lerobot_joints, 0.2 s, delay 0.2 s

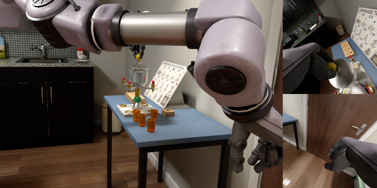R joints 37 58 37 80 -73 -45, 468 -706 236, 3 26 -96, 100 2 4, 19, tips 14 30 125, 22 64 125, 5 63 125, -11 40 66, -27 38 60. L joints 56 3 50 -37 -108 86, 631 403 332, 0 0 -100, 17 -99 0, 26, tips 15 -23 125, 22 -64 126, 5 -65 126, -11 -40 66, -27 -38 59. Torso joints 618. Base. Camera 160 -1033 440, 32 92 -21, 95 -32 3
{"right_j1.pos": 37.2, "right_j2.pos": 57.6, "right_j3.pos": 36.6, "right_j4.pos": 80.4, "right_j5.pos": -72.6, "right_j6.pos": -44.5, "right_grip.pos": 20, "right_thumb_x.pos": 14.4, "right_thumb_y.pos": 29.8, "right_thumb_z.pos": 124.6, "right_index_x.pos": 22.0, "right_index_y.pos": 63.9, "right_index_z.pos": 125.2, "right_middle_x.pos": 5.0, "right_middle_y.pos": 63.2, "right_middle_z.pos": 125.4, "right_ring_x.pos": -11.3, "right_ring_y.pos": 40.2, "right_ring_z.pos": 66.0, "right_little_x.pos": -27.1, "right_little_y.pos": 37.8, "right_little_z.pos": 59.7, "left_j1.pos": 55.9, "left_j2.pos": 2.7, "left_j3.pos": 50.3, "left_j4.pos": -37.1, "left_j5.pos": -107.7, "left_j6.pos": 86.4, "left_grip.pos": 27, "left_thumb_x.pos": 14.9, "left_thumb_y.pos": -23.4, "left_thumb_z.pos": 124.6, "left_index_x.pos": 22.0, "left_index_y.pos": -64.2, "left_index_z.pos": 126.2, "left_middle_x.pos": 5.0, "left_middle_y.pos": -64.8, "left_middle_z.pos": 126.1, "left_ring_x.pos": -11.3, "left_ring_y.pos": -40.4, "left_ring_z.pos": 66.1, "left_little_x.pos": -27.1, "left_little_y.pos": -37.8, "left_little_z.pos": 59.3, "t1.pos": 617.9, "forward.pos": 0.0, "left.pos": 0.0, "turn_left.pos": 0.0}

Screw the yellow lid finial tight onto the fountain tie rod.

{"right_j1.pos": 37.1, "right_j2.pos": 57.6, "right_j3.pos": 36.8, "right_j4.pos": 80.4, "right_j5.pos": -72.6, "right_j6.pos": -44.5, "right_grip.pos": 20, "right_thumb_x.pos": 14.4, "right_thumb_y.pos": 29.8, "right_thumb_z.pos": 124.6, "right_index_x.pos": 22.0, "right_index_y.pos": 63.9, "right_index_z.pos": 125.2, "right_middle_x.pos": 5.0, "right_middle_y.pos": 63.2, "right_middle_z.pos": 125.4, "right_ring_x.pos": -11.3, "right_ring_y.pos": 40.2, "right_ring_z.pos": 66.0, "right_little_x.pos": -27.1, "right_little_y.pos": 37.8, "right_little_z.pos": 59.7, "left_j1.pos": 41.9, "left_j2.pos": 7.3, "left_j3.pos": 79.8, "left_j4.pos": -20.2, "left_j5.pos": -94.6, "left_j6.pos": 39.3, "left_grip.pos": 9, "left_thumb_x.pos": 16.9, "left_thumb_y.pos": -45.4, "left_thumb_z.pos": 118.6, "left_index_x.pos": 21.0, "left_index_y.pos": -56.2, "left_index_z.pos": 123.2, "left_middle_x.pos": 5.0, "left_middle_y.pos": -54.8, "left_middle_z.pos": 122.1, "left_ring_x.pos": -11.4, "left_ring_y.pos": -40.4, "left_ring_z.pos": 61.0, "left_little_x.pos": -27.1, "left_little_y.pos": -37.8, "left_little_z.pos": 56.1, "t1.pos": 617.8, "forward.pos": 0.0, "left.pos": 0.0, "turn_left.pos": 0.0}
